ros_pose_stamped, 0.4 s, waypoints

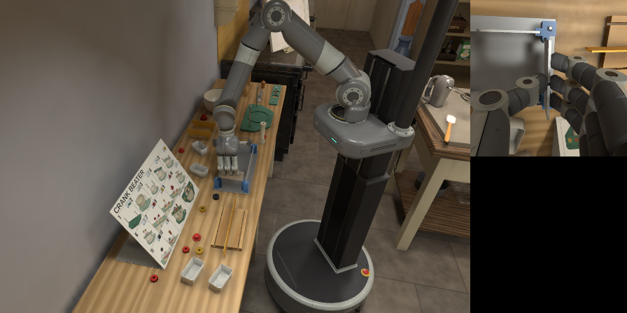R 489 -134 113, -5 17 -98, 51 85 12, 0, tips 0 -12 175, 30 8 178, 0 9 178, -30 9 178. Base. Camera 847 910 1036, -27 -75 -61, -94 33 1
pose: {position: {x: 0.4890, y: -0.1339, z: 0.1126}, orientation: {x: -0.261, y: -0.961, z: -0.074, w: 0.047}}
gripper: {position: 0.0000}
thumb: {thumb_x: 0.0000, thumb_y: -0.0117, thumb_z: 0.1752}
index: {index_x: 0.0303, index_y: 0.0084, index_z: 0.1776}
middle: {middle_x: 0.0000, middle_y: 0.0086, middle_z: 0.1775}
ring: {ring_x: -0.0303, ring_y: 0.0088, ring_z: 0.1776}
base: {forward: 0.0000, left: 0.0000, turn_left: 0.000}

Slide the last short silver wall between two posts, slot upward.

pose: {position: {x: 0.4886, y: -0.1344, z: 0.1099}, orientation: {x: -0.260, y: -0.962, z: -0.074, w: 0.050}}
thumb: {thumb_x: 0.0000, thumb_y: 0.0090, thumb_z: 0.1644}
index: {index_x: 0.0303, index_y: -0.0032, index_z: 0.1728}
middle: {middle_x: 0.0000, middle_y: -0.0021, middle_z: 0.1727}
ring: {ring_x: -0.0303, ring_y: -0.0028, ring_z: 0.1727}
